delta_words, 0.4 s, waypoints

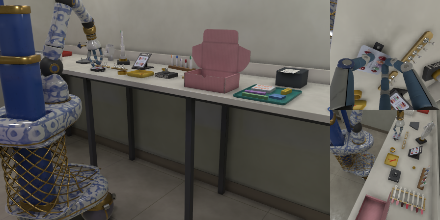R -426 308 1967, 12 98 16, 60 -20 78, 19, tips 0 -36 147, 8 4 147, -7 4 147. Base. Camera 1153, 0 30 95, 100 1 0

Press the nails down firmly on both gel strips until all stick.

R down 2 tipnear 1 tipleft 1t500499500i500500500m501500500
